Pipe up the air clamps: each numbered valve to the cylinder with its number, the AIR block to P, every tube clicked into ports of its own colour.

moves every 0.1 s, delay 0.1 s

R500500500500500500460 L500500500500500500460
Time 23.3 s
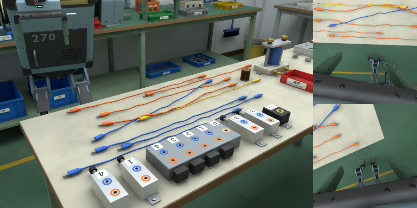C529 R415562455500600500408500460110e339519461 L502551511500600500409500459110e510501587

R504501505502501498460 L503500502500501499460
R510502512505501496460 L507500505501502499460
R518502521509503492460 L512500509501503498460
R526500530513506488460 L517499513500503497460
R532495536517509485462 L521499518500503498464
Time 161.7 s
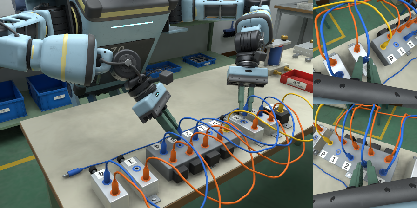C529 R512602397560577479467500406012e404545399 L565601428492577437401500513012e595545535

R503503499 L500504497
R503503499 L499503497
R503503499 L499502496
R503504498 L500503496
R501503499 L500504499
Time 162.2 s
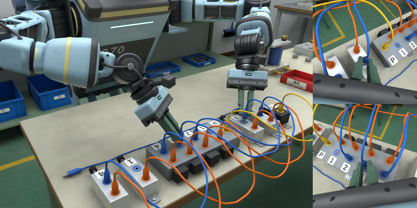C529 R514604396560577479467500406012e406546399 L565603427492577437401500513012e595546533

R500505499 L500505500
R499508500 L500507501
R499510500 L500509502
R499510500 L500509502
hold
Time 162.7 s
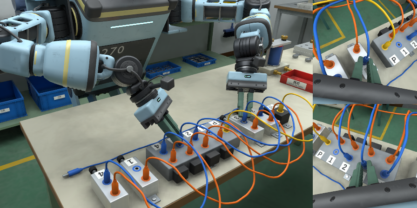C529 R514605396561576479467500406012e405547399 L565604427492576435401501514012e595548533

hold
R499512500 L500511501
R499517500 L500516501
R499521500 L500520501
R499525500 L500523501
R498528500 L500525502504500501500e499505496
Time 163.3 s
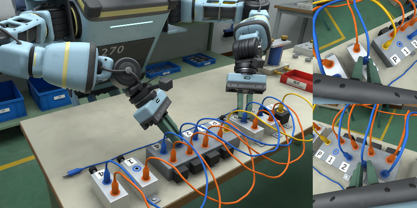C529 R514606397563575478467499406012e405549399 L565606427492575434401502513012e595549534

R498529500 L500529503
R497530500 L500530503
hold
hold
R497528500e508501499 L500528503
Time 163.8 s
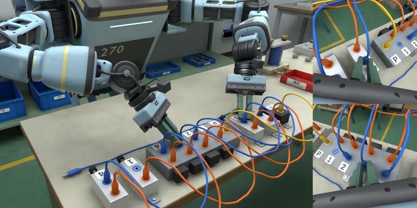C529 R514607397565572477467499406012e404551399 L565606427492573432401502513012e595550534

R498521500 L500521502
R499513500 L500513501
R499506500 L500506500
R500501499 L500501500
R500499499 L500500500
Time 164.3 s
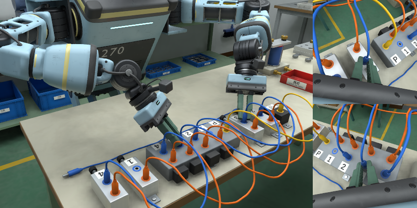C529 R514607397562575478467500406012e405548399 L565606427491575435401500514012e595549534

L500499500
hold
hold
R500500500500500500511 L500500500501500500510
R500501500 L500501500
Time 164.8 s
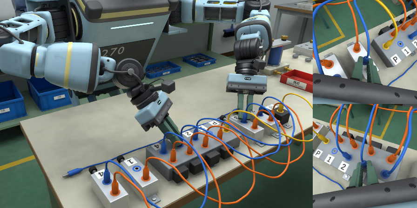C529 R514607396560577479467500406012e406548399 L565606427491577436401500513012e595549533

hold
R499501500 L500501501
R495495502 L501495505
R490488504 L502488511e502490510
R485480507 L501480516
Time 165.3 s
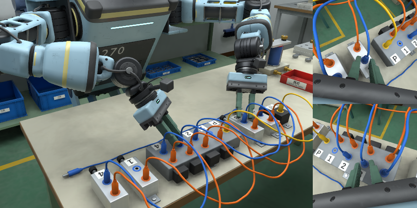C529 R512606397560577479467500406023e405547399 L566604428492577437401500513022e595548534

R483474510 L498475519
R482466514 L494468521
R481459517500499502500e483477506 L490462522502501499500e501493511
R477463512498494510500e491484505 L489466521508505495500e497475504
R472470505497489518500e494472507 L490473518515510491500
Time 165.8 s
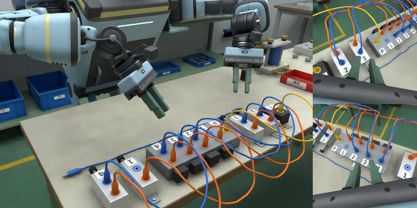C529 R502588403559578479469498405023e395539401 L562587439492579439401501515022e597542544

R471480497498487522500 L492482512519513488500
R473487492498486524500 L494490509520513487500
R474493490498485525500 L496493507520513487500
R475494489497485524500 L497495507520513488500
R475494488497485523500 L498495506520513488500e482480469
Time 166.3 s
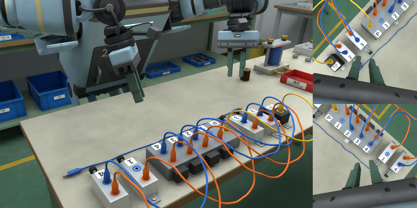C529 R487579401526596486498486401023e395528404 L558579446500596472409512540022e591527533

R474494487497485524500 L499494506519513487500
R474494487497486524500 L499494506519513487500
R475493487497486523500 L499494506520513487500
R475492486497486523500e514488503 L499494506520513487500
R475494486497486524500e514488503 L499495505519512488500
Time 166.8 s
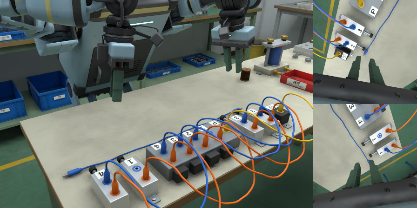C529 R473575393487598482532487406023e403522404 L558575449521598507426511566022e581519516

R476498487496487524500e514492502 L500499505518512488500
R478506487495488524500e515498500 L502508505517511489500
R482522489494491523500e519506497 L503527504513509491500
R487538492493493521500e524512495 L504544504509506494500
R492546495493496516500e525518494 L505553503504503497500
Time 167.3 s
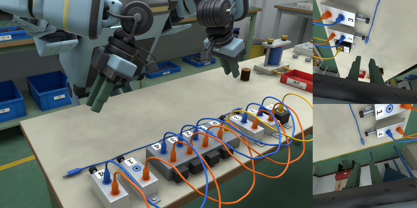C529 R461580387451581468554499416023e411520405 L558582452542586529442501582022e571519503

R496546497494499510500e522521494 L505553502501501499500
R498539499496500505500e517517496 L503547502
R499532499498500502500e512515497 L502540502
R500523500 L501533501
R500516500 L501525500
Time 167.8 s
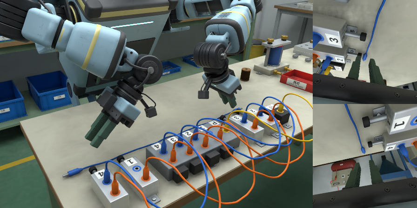C529 R459601385441570460556500417023e422529402 L560608453544584530443500582022e572532498

R499510500 L501518501
R499506500 L500513501
R500503500 L500508501e499501499
L499505501
L497502503
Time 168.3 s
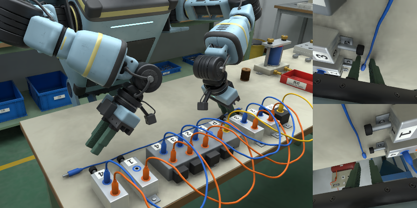C529 R459605385441571460556500417023e422532402 L560616453544585530443500582022e572537497

L495501506
L493501510502502498500
L492500512504505495500
L491500514506507492500
L491500515506508490500
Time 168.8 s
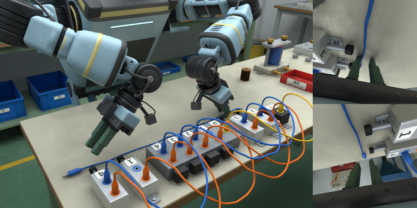C529 R459605385442571461556500417023e423532402 L557616457550581531447501585022e571536496

L492499514506509489500
L493499513507510488500
L495499509505508490500
L496499506503505494500
L498499503502503497500
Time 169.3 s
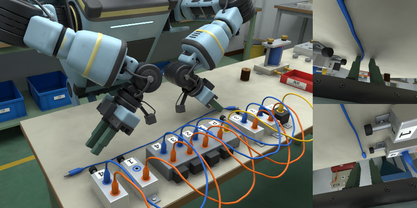C529 R459605385442571461556500417023e423532402 L553615463570566528462501592022e564536490

hold
hold
hold
hold
R495504497500502500500 L506500501e500496501
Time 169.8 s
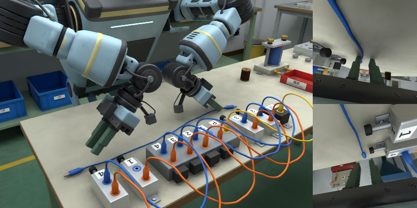C529 R459605385442571460556500417023e423532402 L553615464571564528464500593022e563536489

R489509493500503499500 L512500501500501500500e505494505
R483514489501504498500 L518500502500503500500
R480517488501504498500 L522500502500504500500
R483517490501503499500 L519500502500503500500
R488516493501502499500 L514501502
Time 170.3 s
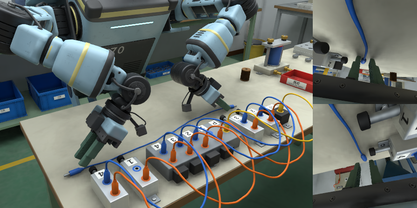C529 R452612381441573465551500414023e417535400 L561615464572564525467500595022e566534492

R493514496 L508502501500501500500
R496512497500501500500 L504502501
hold
R501502500
R501501500500500500478 L502503500500500500478
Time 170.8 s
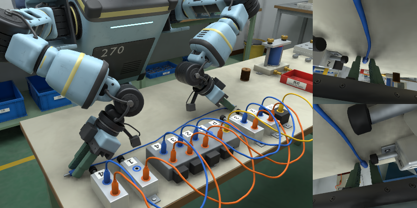C529 R449617379440573467549500413022e414539400 L564615465573564524469500595022e569533494

hold
hold
hold
hold
hold
R501493501 L500494501
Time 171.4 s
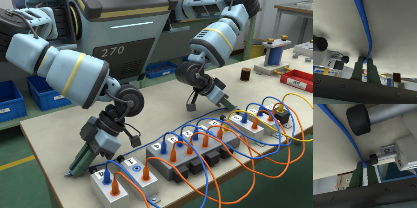C529 R449617379440573467549500413012e415539400 L564615464573564523469501595012e569534494

R502483502500500499500e497487502 L498484500501499501500
R504465504500501498500 L495466497499498502500
R505453506500502495500 L491454495496496503500
R507457509502504487500 L484457493489492507500e503473515
R508467510503507481500 L478466490484488512500e506478517
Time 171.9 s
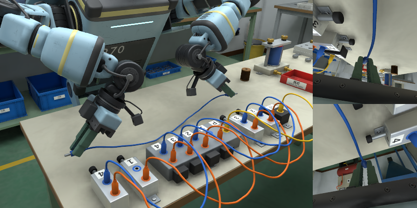C529 R451601381445577468547497412012e411531401 L561600463569569524464504593012e569525498

R508475510503508478500 L477474489482486514500e508485517
R509479510503508477500 L477479488481486514500
R509481511504509477500 L477480488481486514500
R509480510504509478500e469498508 L477479488481486514500
R510479510504508477500 L477479488481486515500
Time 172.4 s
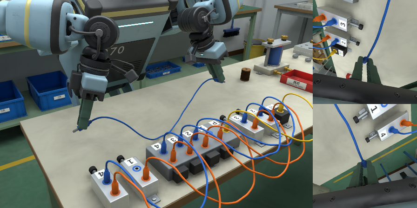C529 R456588387478595480529487405012e393528404 L549586457544589509439522576012e573517507

R510479510503508477500 L477479488481486515500
R509479510503508477500 L477479487481486515500
R509478510503508477500 L477478487481486514500
R509477510504508477500e472515510 L477477487481486514500e505494514
R509477509504508477500 L478477487481486514500e505494514
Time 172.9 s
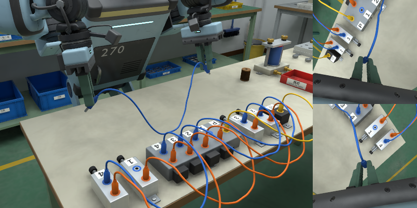C529 R461576392518597486507485401012e376530409 L536574450520596482415526547012e578515515

R509478508503508477500 L479477487482486515500e505496512
R510478507503508477500 L480477486481486515500
R512481505504508477500 L481481483481486514500
R515487499504508478500 L485487478482487514500
R521501487503508479500 L494501468483488513500
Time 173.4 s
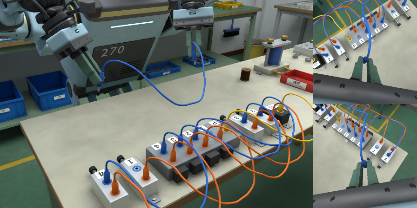C529 R467565396556582487486493401012e363537415 L525562441504587451402512514012e580513520

R527517475502507482500 L505518460485489511500e505521489
R529532466501504489500 L516533457491494507500e504525486
R528542462 L523542459496498503500
R525547464 L524546464
R520547470500500500500e525507485 L521547470
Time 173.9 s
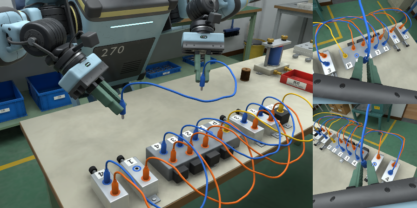C529 R481579381571568484478500403012e367543412 L532576420499577436400499500012e582524514

R512543480 L513544481
R506539490 L507539492e499521491
R502532497 L503531498e500515495
R500522499 L501522500e501511496
R500512500 L500512500
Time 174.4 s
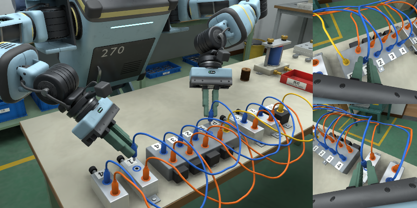C529 R486599373571568484478500403012e375548407 L537597413500577436400500500012e582537509

hold
hold
hold
hold
hold
hold
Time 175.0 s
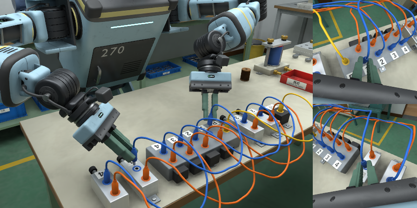C529 R486601373571568484478500403012e375548407 L537599413500577436400500500012e582539508

hold
R499503500 L500503501
R499505501 L500505500
R500505501 L500505499
R502504500 L500504498
R503504499 L500504497
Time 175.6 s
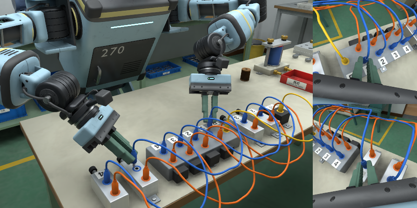C529 R486603374571568484478500403012e375549407 L537600413500577436400500500012e582540508

R503503499 L500503496
R504503499 L500502496
R504503499 L500503497
R501504500 L500504499
R499506500 L500505501
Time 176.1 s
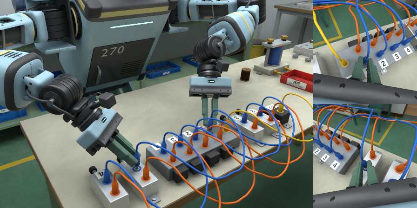C529 R488604373571568484478500403012e377549406 L537602411500577436400500500012e581541507

R498509500 L500507502
R498511500 L500510503
hold
R498509500
hold
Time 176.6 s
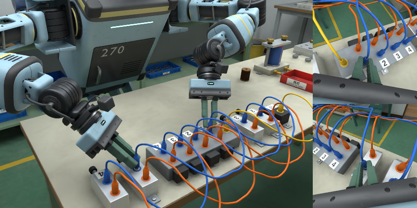C529 R487605374572567484478500402012e377550406 L537603411500575434400500500012e582543507

hold
R499511500 L500511502
R499516500 L500516501
R499520500 L500520501
R498525500 L500524501
R498529500 L500525502e499507498
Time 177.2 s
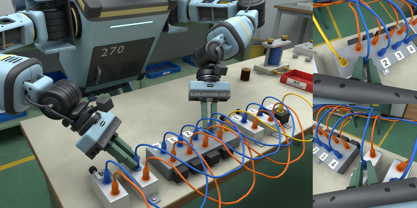C529 R487606374574565482478499403012e377551406 L537605411500574433400501500012e582545507

R498533500 L500529503e497508495
R498533500e506502497 L500530503
R497529500
hold
R497527500 L500527502
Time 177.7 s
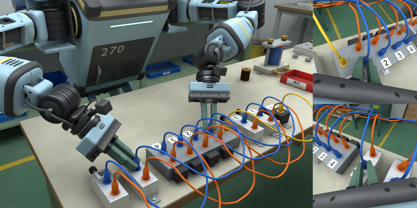C529 R488607374575563482478499403012e377551406 L537605411500572431400501500012e582545507

R498521500 L500520502
R498513500 L500512501
R499506500 L500505500
R500500499 L500499499
R500499499 L500498499
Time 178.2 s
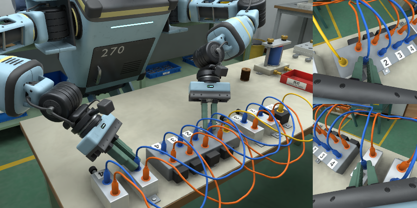C529 R488607374573567484478500402012e377551406 L537605411500576435400500500012e582544507

hold
hold
R499499500 L500498500
R499499500500500501510 L500498500500500500510
R499500500 L500499500
L500501500
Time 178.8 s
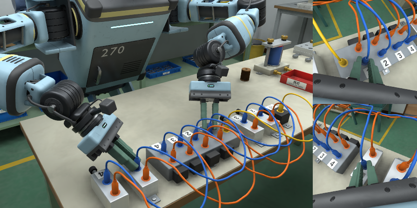C529 R488607373571568484478500402019e378550406 L537605411500577436400500500022e581543506

R500502500
R497499501 L500499503
R492493502 L500492508
R485486505 L500484514
R480480508 L499478520
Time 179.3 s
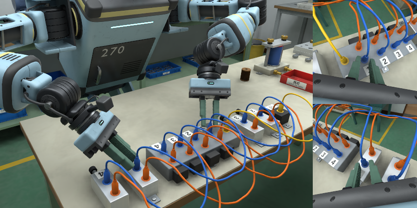C529 R485605374571569484478500402022e376550407 L537602413500577436400500500022e582542507

R476475513500500500540 L495474526500500500540
R472470520500500500540 L490469532500500500540e507477519
R469466528500500500540 L486465538500500500540e506474521
R467462533500500500530 L482461543501500500533e505474522
R466461534 L481461544e503473522
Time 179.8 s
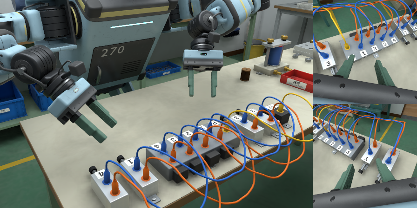C529 R470589385571568483477500403062e360548417 L532586430500577436400500500059e586532517

R468463532 L483464541e501474521
R475472526 L486471533e500478518
R484481518 L490480522
R491489509 L495490512
R497496503 L498497504
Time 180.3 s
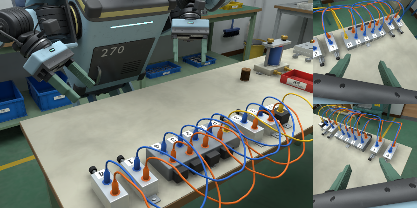C529 R456573398571568483477500403070e346550431 L524569448500577436400500500070e587520528

hold
hold
hold
hold
hold
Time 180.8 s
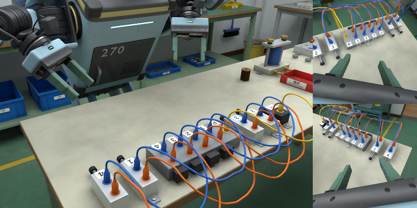C529 R456572399571568484477500403070e345550431 L524569449500577436400500500070e587519528

hold
hold
hold
hold
hold
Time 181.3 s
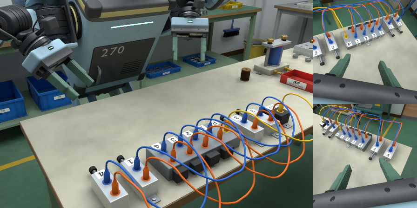C529 R456572399571568484477500403070e345550431 L524569449500577436400500500070e587519528

done
